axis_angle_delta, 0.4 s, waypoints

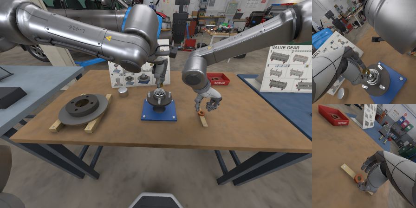R 517 -222 49, 0 0 -100, 18 -98 0, 41, tips 14 22 134, 26 79 135, 7 79 135, -11 43 71. L 547 -2 171, 0 0 -100, -94 34 0, 9, tips 16 -33 134, 17 -68 136, 7 -49 67, -11 -47 60. Base. Camera 138 2 413, 74 2 -67, 3 -100 0

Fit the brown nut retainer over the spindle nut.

right position: 0.1 0.1 0.0; thumb: 0.0 0.0 0.0; index: 0.0 0.0 0.0; middle: 0.0 -0.1 0.0; ring: 0.0 0.1 0.0
left position: 0.1 0.1 -0.1; gripper: 0.0; thumb: 0.2 -1.8 -0.6; index: 0.3 1.7 -0.6; middle: 0.0 0.0 0.0; ring: 0.0 0.1 0.0
base: 0.0 0.0 0.0
